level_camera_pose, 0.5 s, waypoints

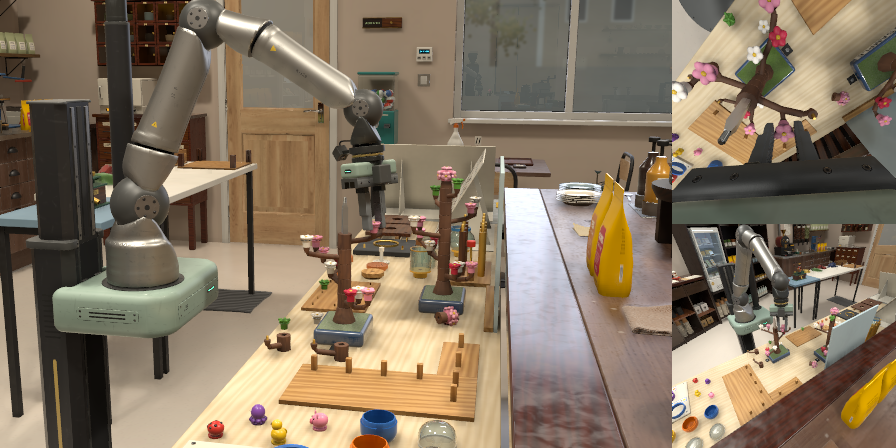R 76 293 1486, 10 99 -11, 74 0 67, 25. Camera 526, 0 19 98, 100 0 0
R519573621510599489574500567025

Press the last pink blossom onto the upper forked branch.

R519571621510599489574500567000
